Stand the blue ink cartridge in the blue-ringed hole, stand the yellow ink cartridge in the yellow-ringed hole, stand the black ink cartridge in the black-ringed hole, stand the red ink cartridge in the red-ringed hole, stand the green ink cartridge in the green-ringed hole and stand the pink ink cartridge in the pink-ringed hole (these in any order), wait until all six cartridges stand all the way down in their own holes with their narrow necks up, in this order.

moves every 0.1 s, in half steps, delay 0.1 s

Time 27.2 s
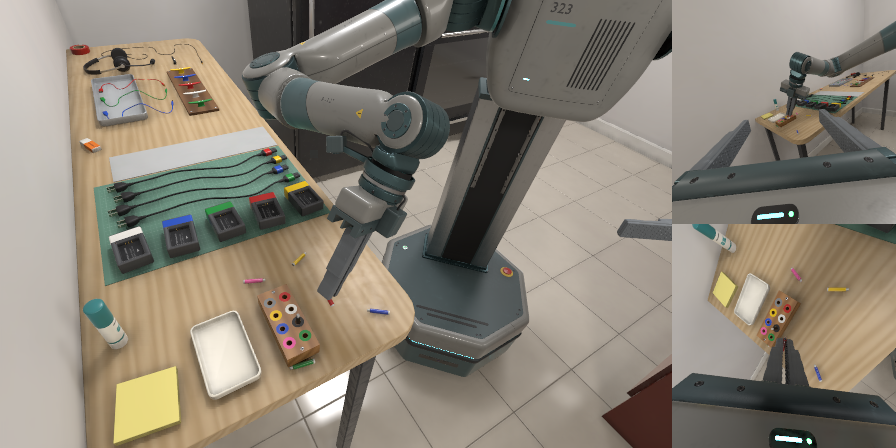C544 R500613331463588471542543580006e473568417 L595576316401507514514508599128e715611360

R467498528546408537500
R467498530547408535500e481454515
R465498529548412534500e480454517
R468498526542424528500
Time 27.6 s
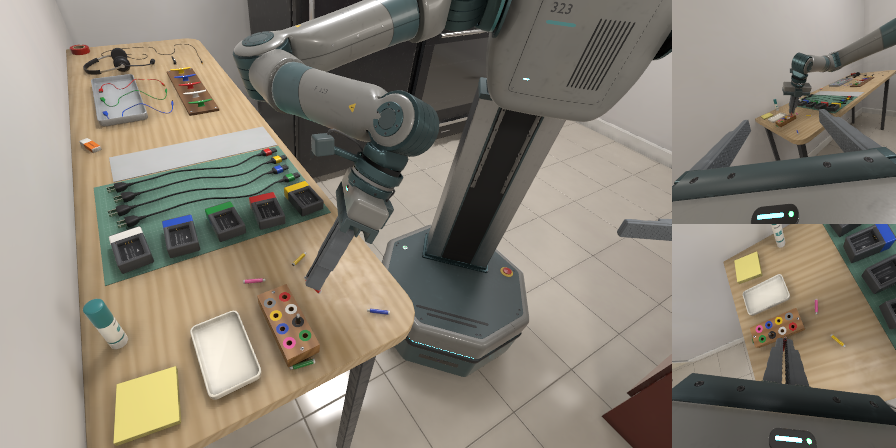C544 R494613335459587474484521597006e470560420 L595576316401507514514508599128e715611360

R474498520533438524500
R484498514523458516500
R490500511515472510500
hold
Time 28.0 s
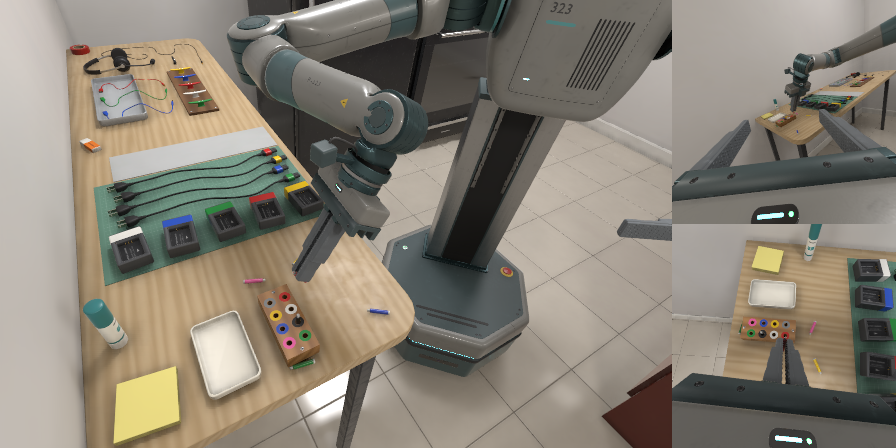C544 R490613338456587476454502589006e468556422 L595576316401507514514508599128e715611360

R498500504504494502500
hold
hold
hold
hold
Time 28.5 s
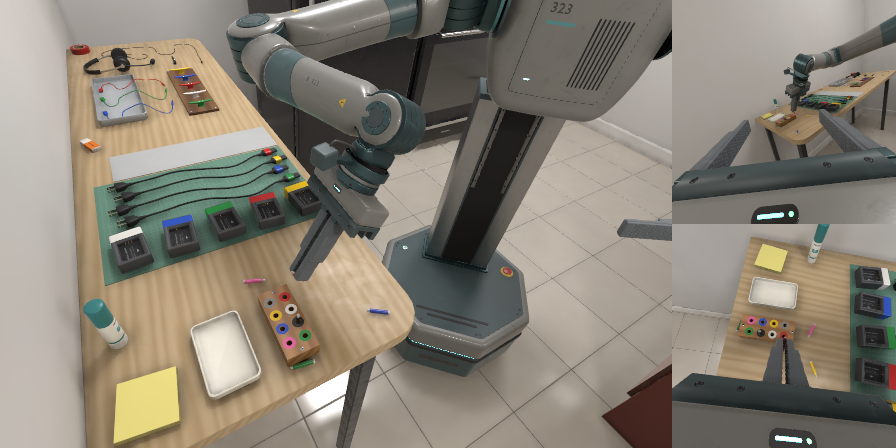C544 R489614338456587476452500588006e468556422 L595576316401507514514508599128e715611360

hold
R493504496501500498500
R484510492503500495500
R473518486
R468520484
R470520484
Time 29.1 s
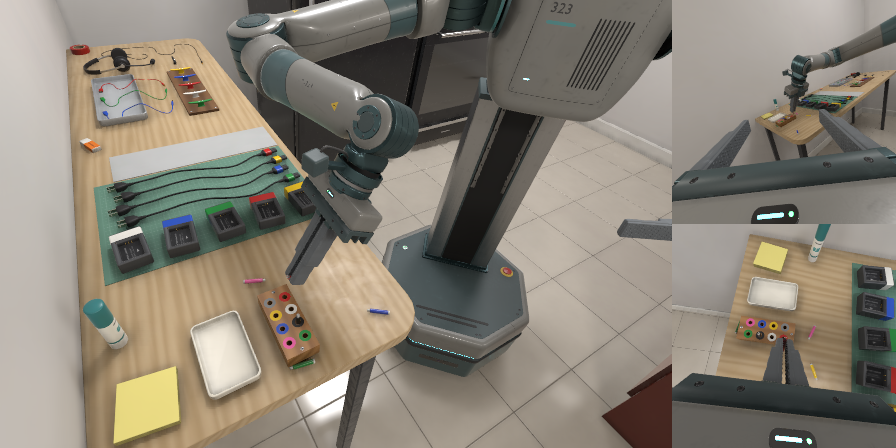C544 R486616336458588478452500588006e468556423 L595576316401507514514508599128e715611360

R475516487
R484512492
R489506495498500504500
R495502497496500507500
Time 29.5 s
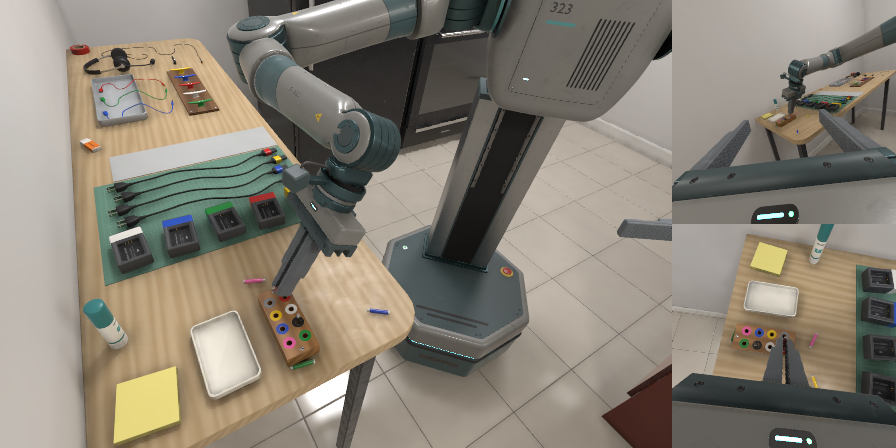C544 R482619334458588477452500588006e468557423 L595576316401507514514508599128e715611360

R497500501493500514500
R501498503488500523500
R504498505484500532500
R507500504481500537500
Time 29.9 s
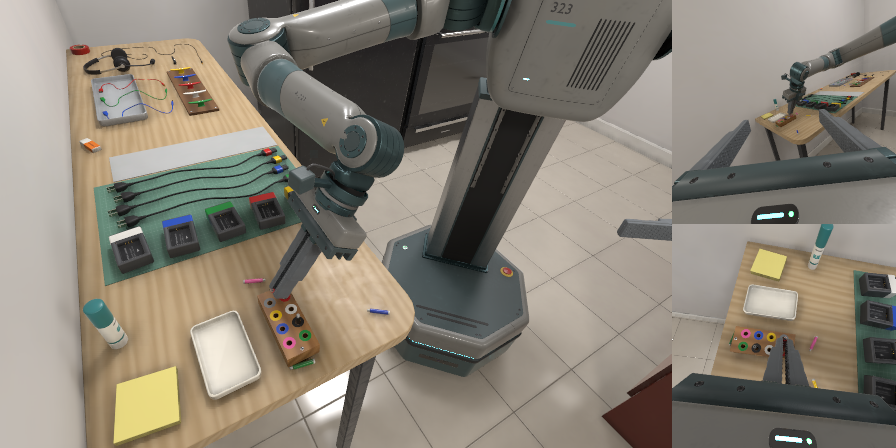C544 R481619334452584474452500588006e468558423 L595576316401507514514508599128e715611360

R509500505477500540500
R511502505476500542500
R510502507476500542500
R511504505481500537500
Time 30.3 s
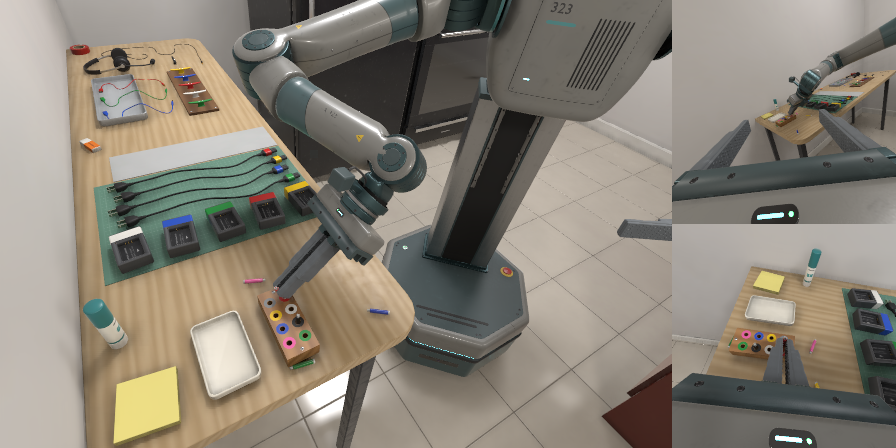C544 R483620335433565463452500588006e471565420 L595576316401507514514508599128e714611360

R511506505484500532500
R509506505489500521500
R506504505493500514500
hold
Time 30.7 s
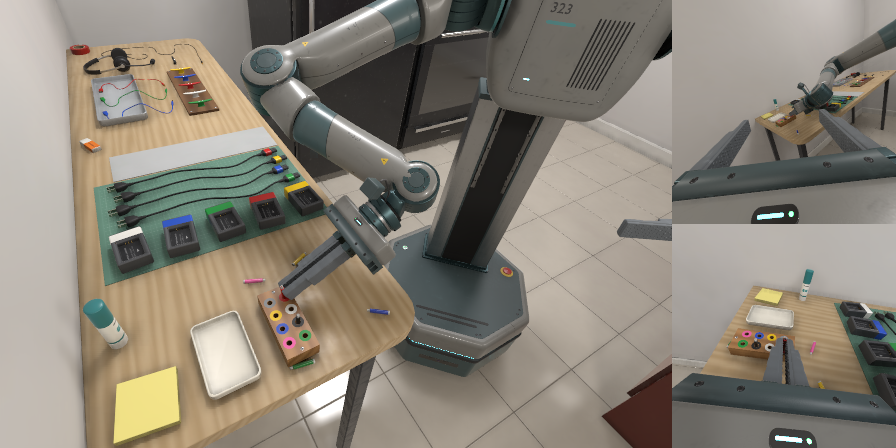C544 R484621335423548458452500588006e473570418 L595576316401507514514508599128e714611360

hold
hold
hold
R502498501500500500515
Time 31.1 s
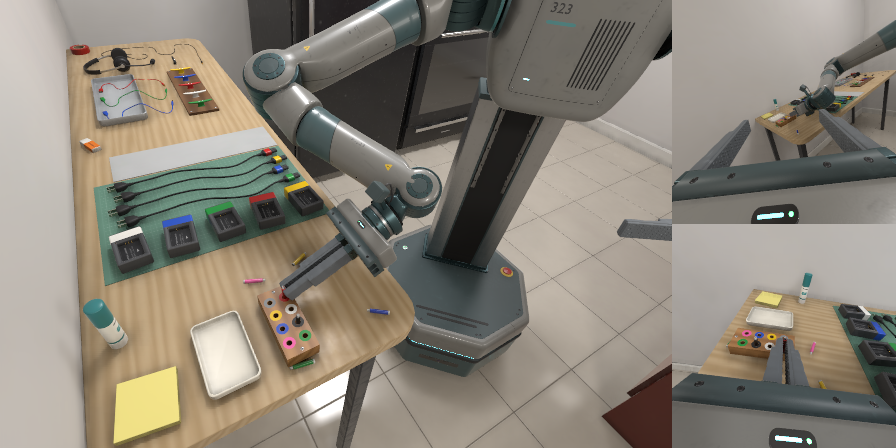C544 R484621335422546457452500588006e474570417 L595576316401507514514508599128e715611360

R502498501500500500510
hold
hold
hold
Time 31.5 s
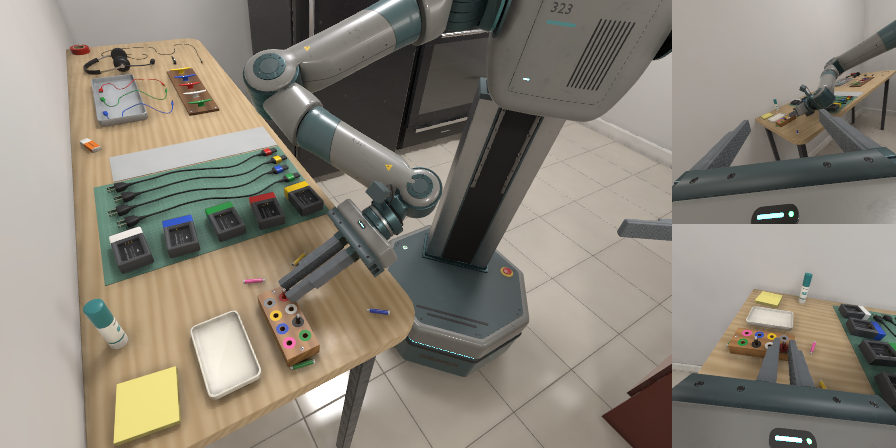C544 R484621335422546457452500588016e474570417 L595576316401507514514508599128e715611360

hold
R503490504497502496500
R504476505495504493500
R505468507487510482500
R505466507476518468500
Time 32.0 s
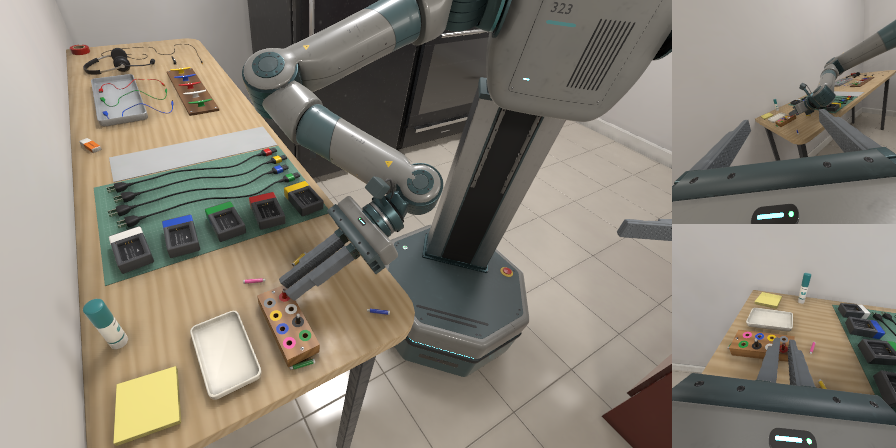C544 R485619336423548458454505589016e473569418 L595576316401507514514508599128e715611360

R503470508465530450500
R499474506456542437500
R497478505452552431500e485496533
R495482504453558429500
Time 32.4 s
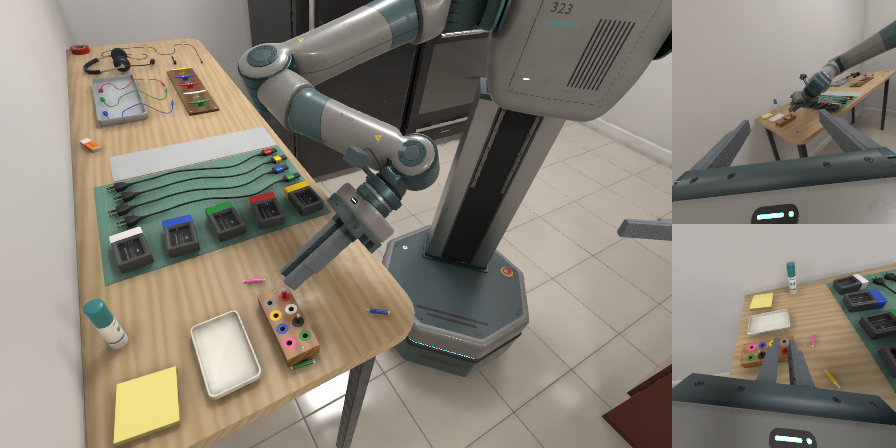C544 R485614336433563461482537591016e470569424 L595576316401507514514508599128e715611360

R495482506456562428500
R492486507460566430500
R490486506463568432500
R490488506469572433500
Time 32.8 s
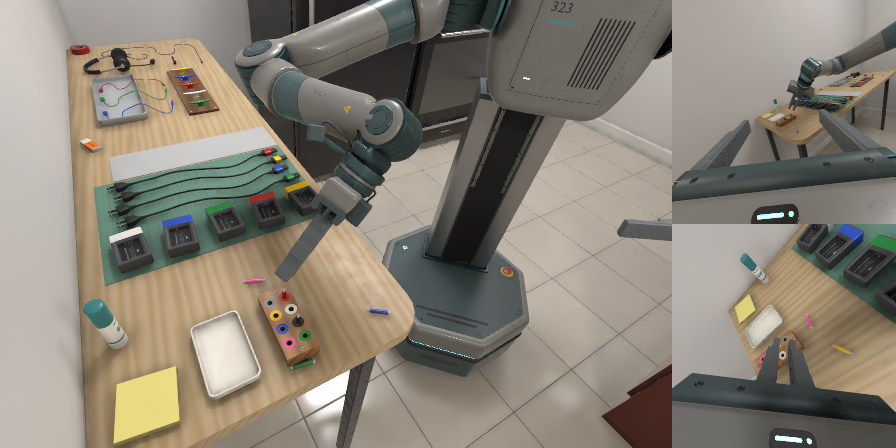C544 R483612337450579466535555576016e469569429 L595576316401507514514508599128e715611360

R486488506473576434500
R485490508479580435500
R484492510485582438500
R484494510488584440500
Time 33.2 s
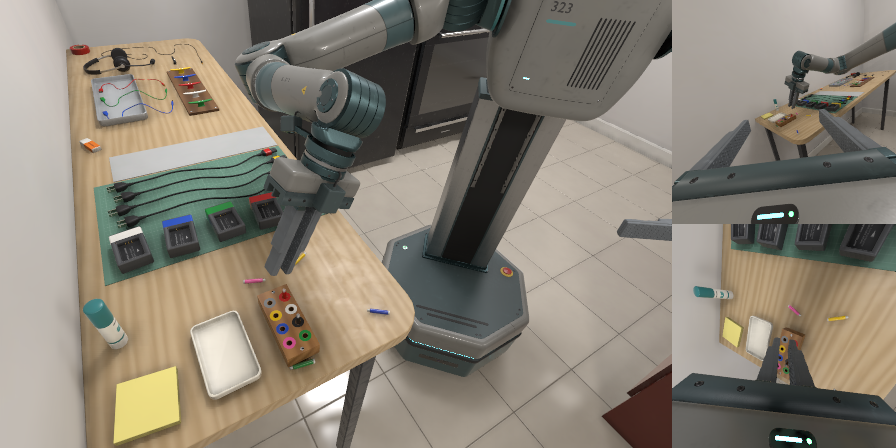C544 R480611338469591474583539540016e468570431 L595576316401507514514508599128e715611360

R484496510493586443500e502504496
R483500511497588445500e504506493
R480500512503588445500e504500488
R482502513509588448500e501492489
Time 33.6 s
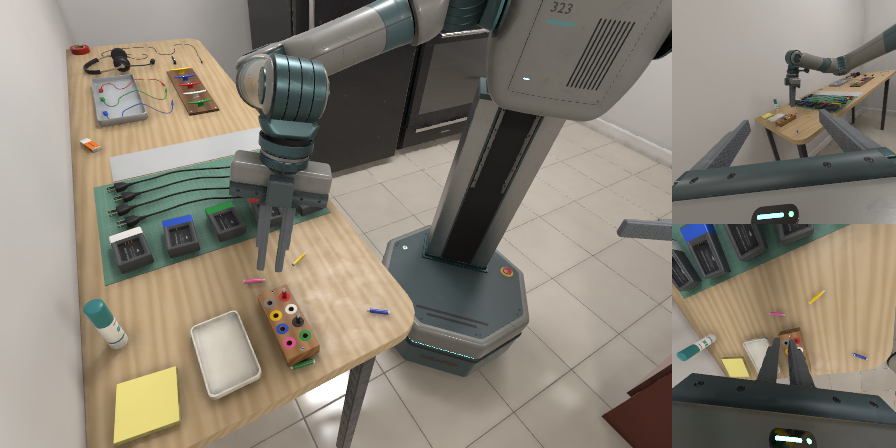C544 R477611340491598482599507490016e469571431 L595576316401507514514508599128e715611360

R481504515514590451500e501488485
R483506516521590455500e498478483
R484510519527590456500e501482480
R484512519531590457500e499476479
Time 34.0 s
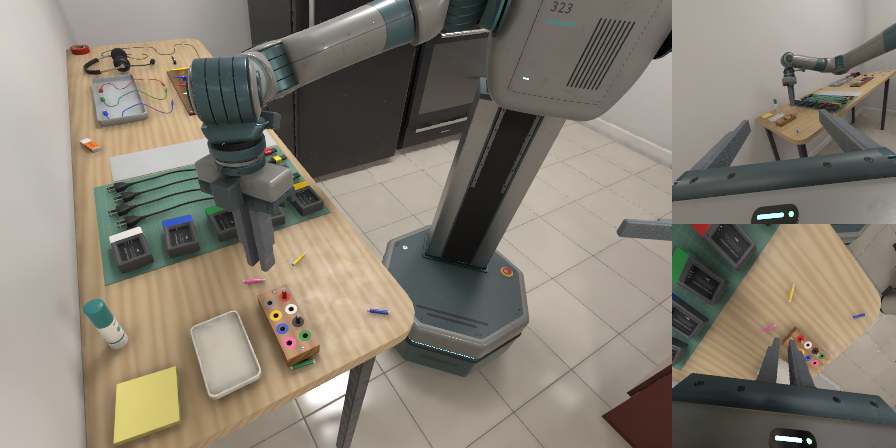C544 R474612342513599493579485440016e468568429 L595576316401507514514508599128e715611360

R485516520535590462500e504482475
R485520520541588465500e507484470
R490526520541578469500e508488468
R492534516535564475500e509496469
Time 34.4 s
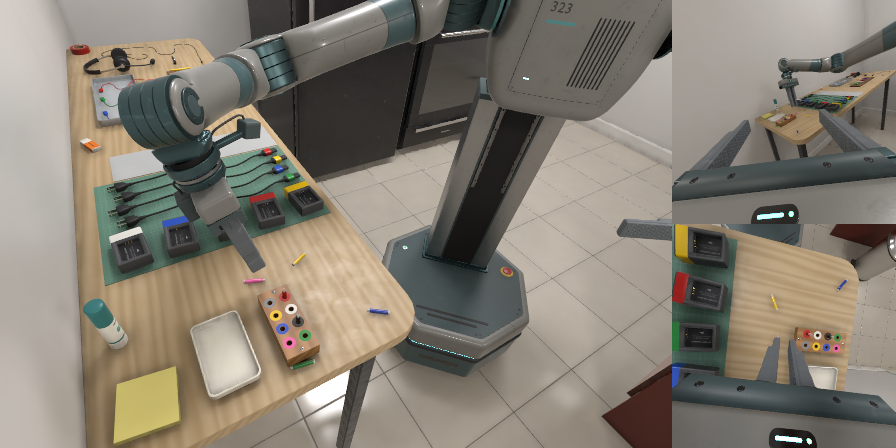C544 R471616345534594503534490406016e469565425 L595576316401507514514508599128e715611360

R495534511526544484500
R498532508
R500522504505508498500
hold
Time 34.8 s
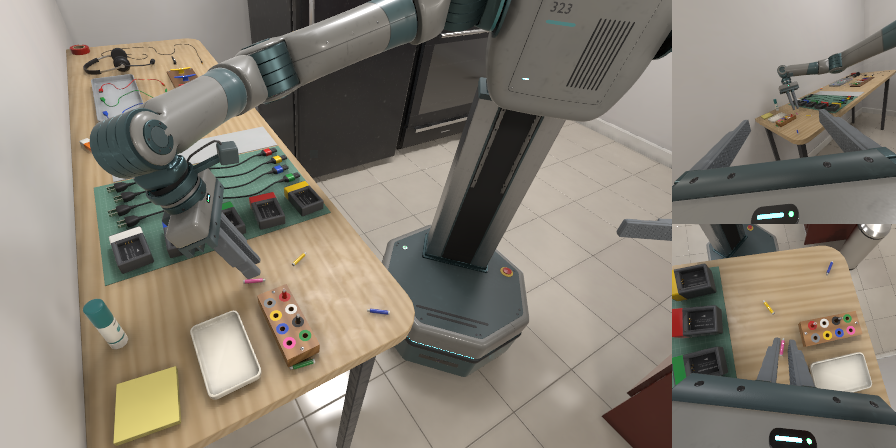C544 R470621347542591506515500401016e470566423 L594576316401507514514508599128e715611360

R502502501
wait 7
R504496502
hold
hold
hold
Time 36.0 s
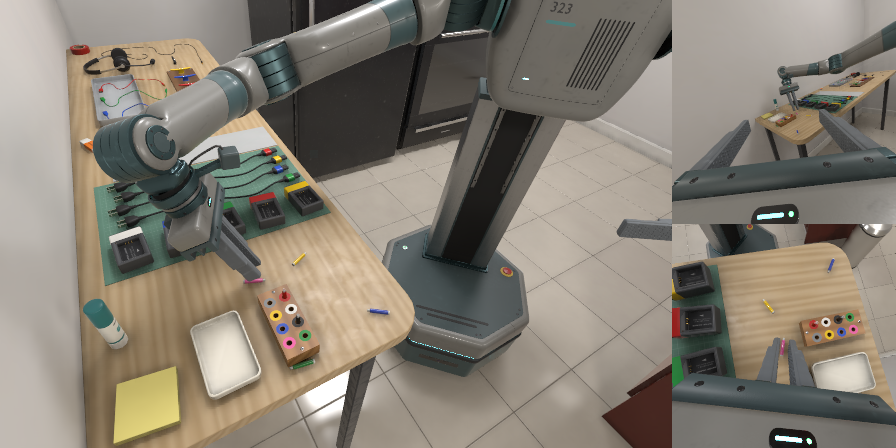C544 R470622347541591506515500401016e470566423 L595576316401507514514508599128e715611360

R504506502
R504516502
R504522502
R504524500
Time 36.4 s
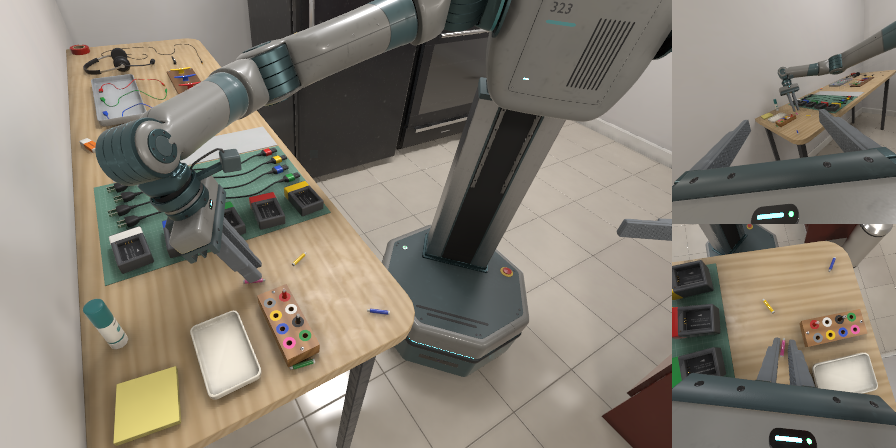C544 R470625347542591506515500401016e470568423 L595576316401507514514508599128e715611360

R504522502
R504518502500498500500
R502512501
R502506501
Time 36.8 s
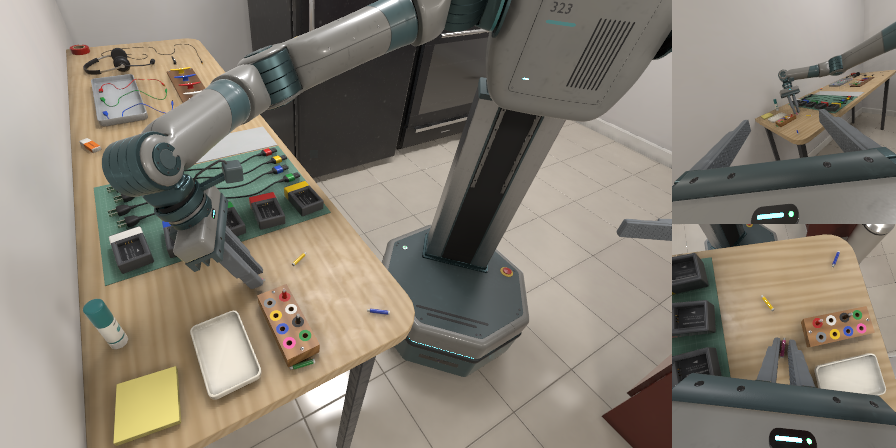C544 R470628347542591507516500401016e471569423 L595576316401507514514508599128e715611360

hold
hold
hold
R504498502500500500484
hold
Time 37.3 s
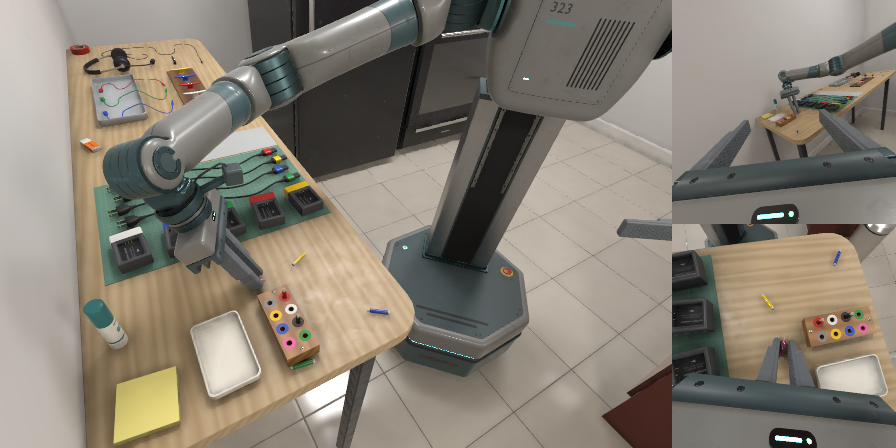C544 R470629346542591507516500401007e471569423 L595576316401507514514508599128e715611360

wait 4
R502496501
R502490501500502500500
R502484501500510500500
R502478501500522500500
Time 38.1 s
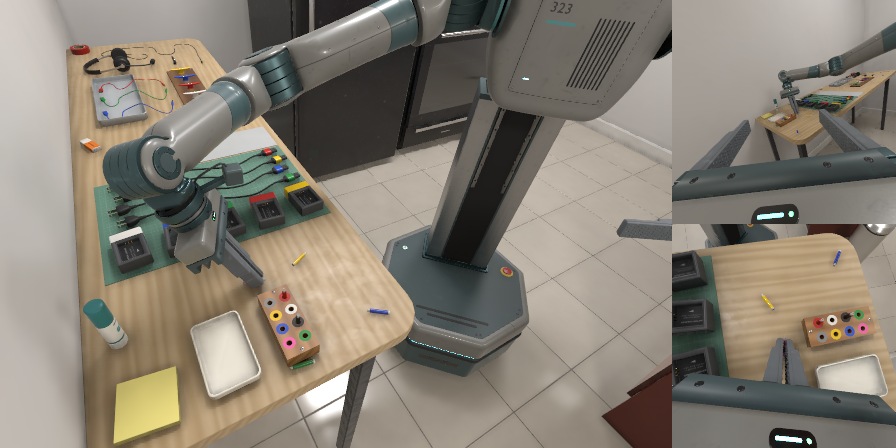C544 R470628346542591507515500401005e471569423 L595576316401507514514508599128e715611360

R502484501500536500500
R502492501500546500500
R502502501498544499500
R502508501498532499500
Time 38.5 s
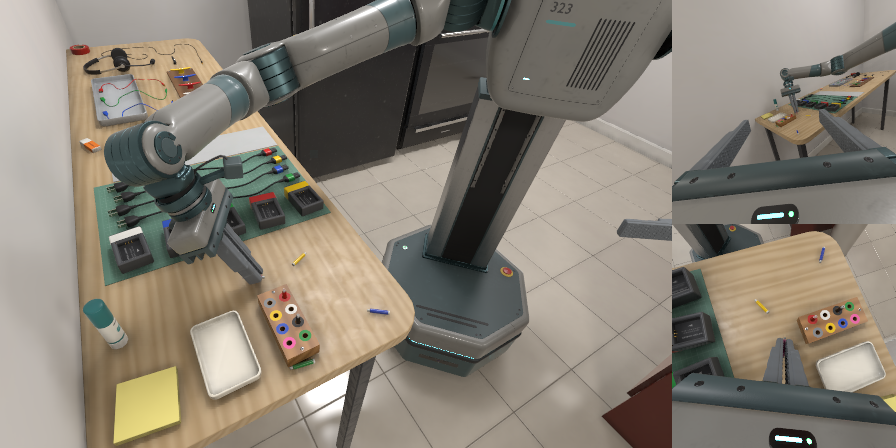C544 R470627346542591498494501400005e468570430 L595576316401507514514508599128e715611360

R502510501
R502510501500506500500
hold
R502502501
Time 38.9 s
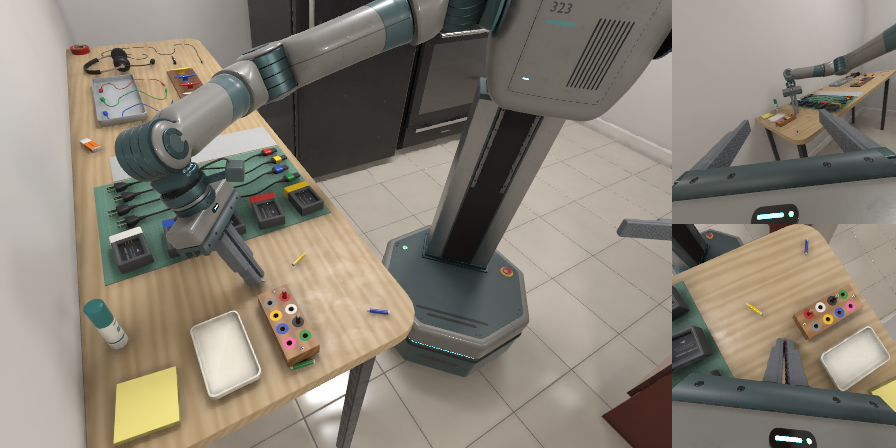C544 R470629346542591493484500401005e468571432 L595576316401507514514508599128e715611360

hold
hold
R504498502500500500514
R504498502500500500511
hold
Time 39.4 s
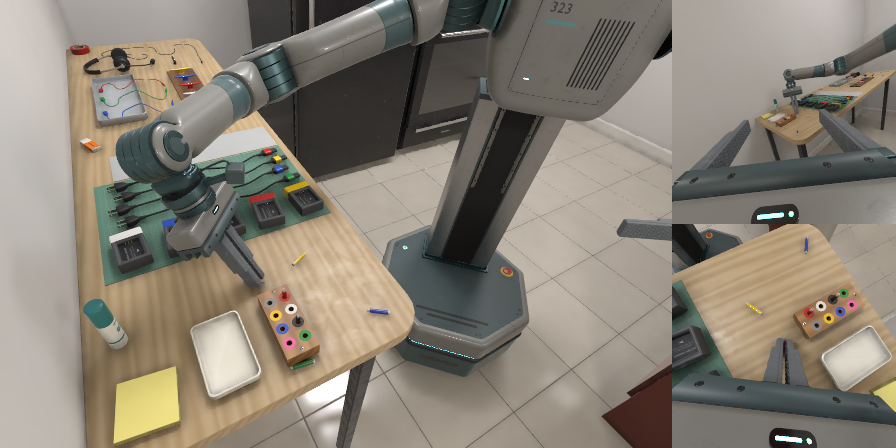C544 R470629346542591493483500401019e468571432 L594576316401507514514508599128e714611360

hold
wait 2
R502496501501500503500
R502492501501500507500
R502490501503500520500
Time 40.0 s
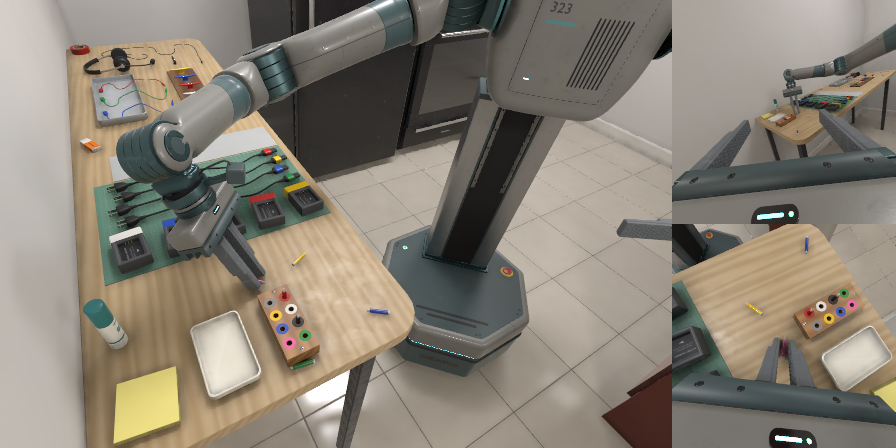C544 R470629346541591494483500401016e468571432 L594576316401507514514508599128e715611360

R502492501507500539500
R501496503509500556500
R502500501512500565500
R502500501513500567500
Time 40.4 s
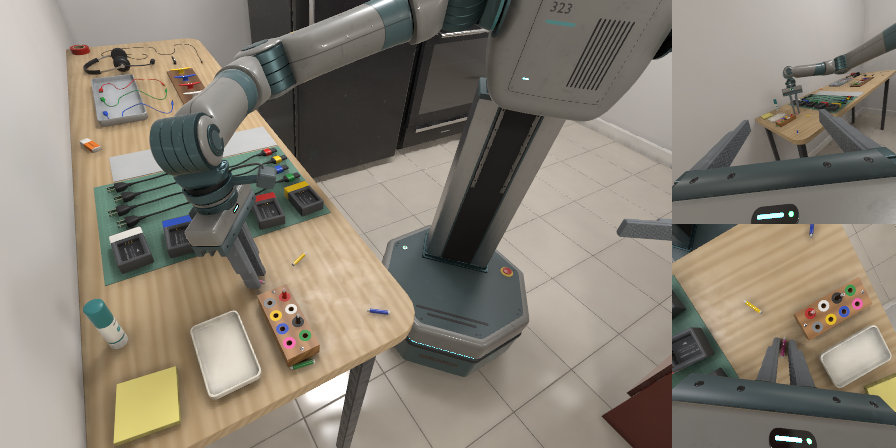C544 R470628346513599498483500401016e467569433 L595576316401507514514508599128e715611360

R502496501513500567500e511494461
R502494501512500569500
R502492501512500569500
R504494500509500556500
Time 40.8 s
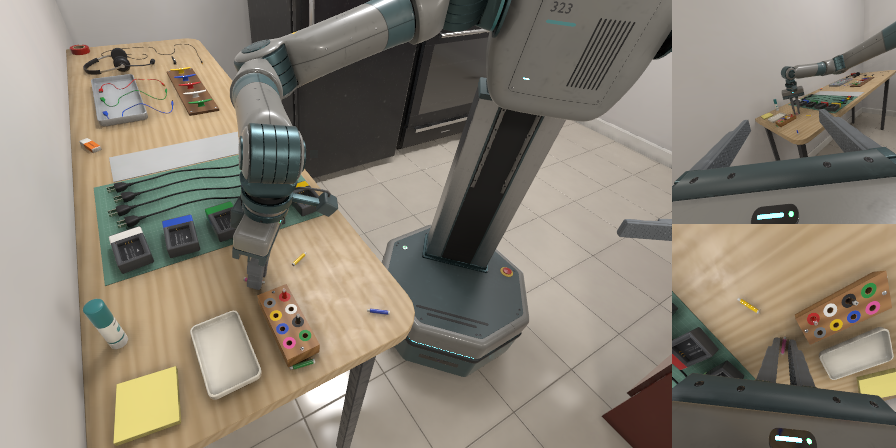C544 R470628346473596505483500401016e470569426 L595576316401507514514508599128e714611360

R503498499505500539500
R502502501503500520500
R501504503
R501504503
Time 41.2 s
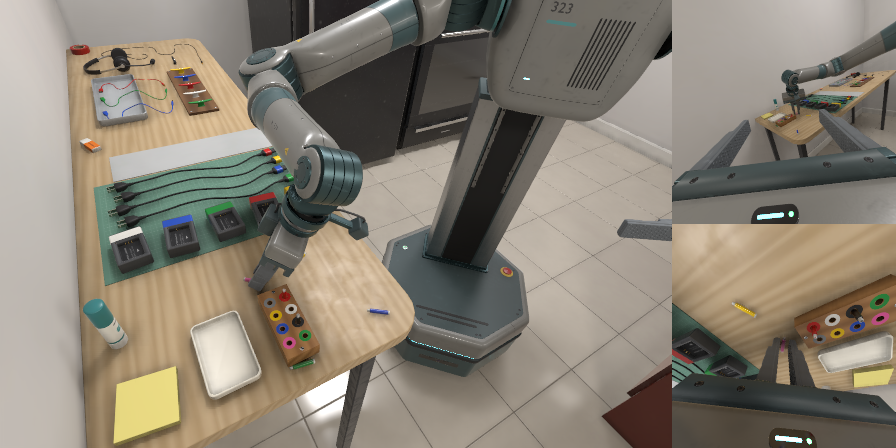C544 R470629346457590507483500401016e472570422 L595576316401507514514508599128e715611360

hold
hold
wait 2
R502498501500500500484
hold
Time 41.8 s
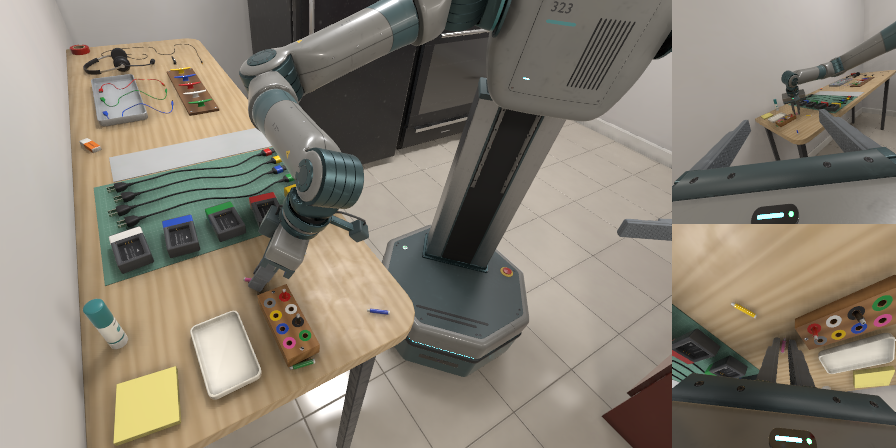C544 R470629346457590508483500401016e472570422 L595576316401507514514508599128e715611360

hold
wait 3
R501496503
R502482501
R503464499498502499500e493470492
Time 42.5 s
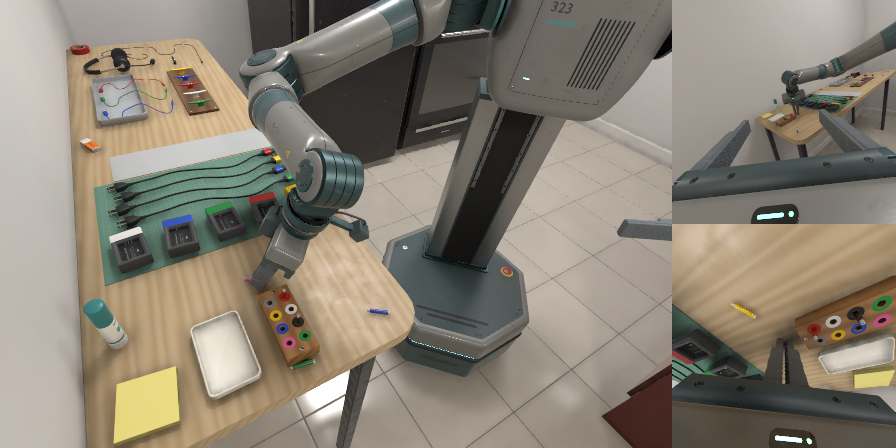C544 R470628346457590508483500401005e472570422 L595576316401507514514508599128e715611360

R506442492492504494500e486454497
R508430484485510486500e484450501
R516434470474518471500
R520446456466526458500
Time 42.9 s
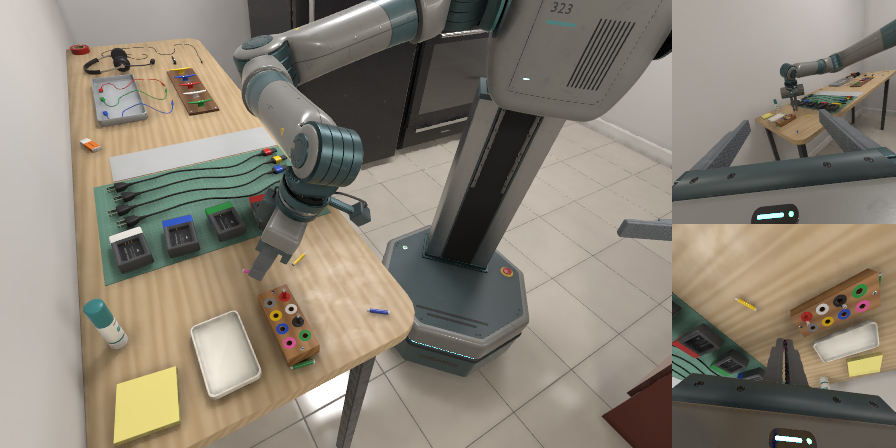C544 R472618343464593503478494403005e469563422 L595576316401507514514508599128e715611360

R525464447462532451500
R525476443462536447500
R527484442464536443500
R530488441468536441500
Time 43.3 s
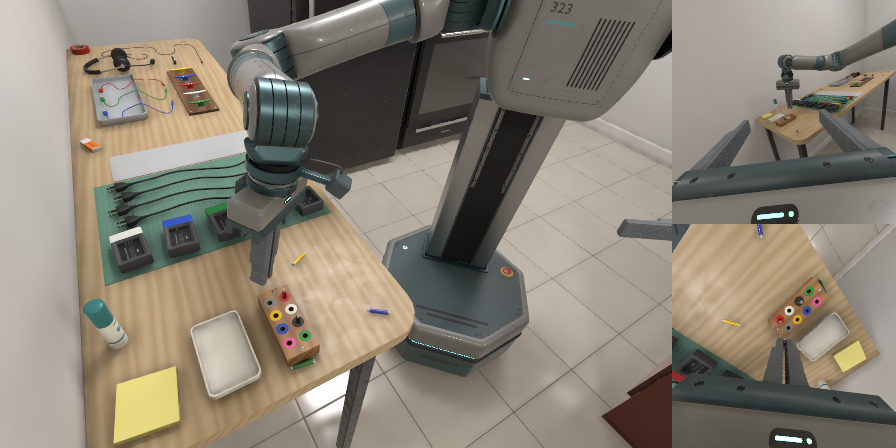C544 R476613334493599487455485412005e468564426 L595576316401507514514508599128e715611360

R530492441470536440500
R530496441475534440500
R527498448478530446500
R521500459484524456500
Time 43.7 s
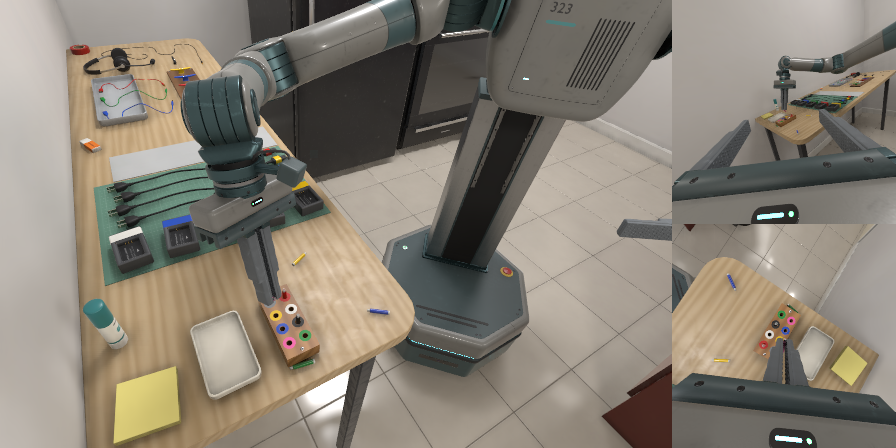C544 R481613324523593470434493425005e469569427 L595576316401507514514508599128e715611360

R515500474490516470500
R511498483494510481500
R508498493497504489500
hold
